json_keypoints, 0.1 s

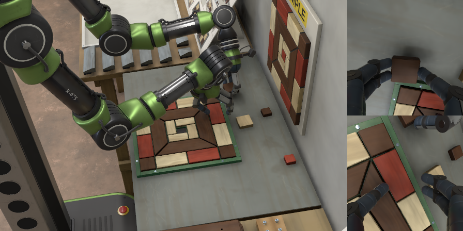R 533 30 50, 35 12 -93, 90 -33 29, 53, tips 0 -36 146, 12 34 147, -12 35 147. L 604 144 40, 0 0 -100, 13 -99 0, 40, tips 0 29 145, 12 -28 146, -12 -28 146. Base. Camera 323 -1066 1107, 5 72 -69, 99 -14 -8
{"right": {"points": [492.0, 15.5, 161.7, 500.6, 42.4, 39.4, 566.2, 17.9, 60.6], "thumb": [0.0, -35.8, 145.7], "index": [11.5, 34.2, 146.5], "middle": [-11.5, 34.6, 146.8]}, "left": {"points": [603.4, 143.9, 160.2, 607.4, 114.3, 40.1, 599.8, 173.8, 40.2], "thumb": [0.0, 28.6, 145.1], "index": [11.5, -28.5, 146.5], "middle": [-11.5, -28.5, 146.3]}, "base": [0.0, 0.0, 0.000]}

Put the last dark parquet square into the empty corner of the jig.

{"right": {"points": [534.9, -19.0, 160.8, 558.3, -3.0, 38.6, 622.6, -1.3, 72.9], "index": [11.5, 34.0, 146.1], "middle": [-11.5, 34.3, 146.8]}, "left": {"points": [566.3, 141.5, 176.3, 568.9, 119.2, 56.2, 563.9, 164.1, 56.3], "thumb": [0.0, 19.1, 142.9], "index": [11.5, -19.6, 144.5], "middle": [-11.5, -21.0, 144.8]}, "base": [0.0, 0.1, 0.000]}
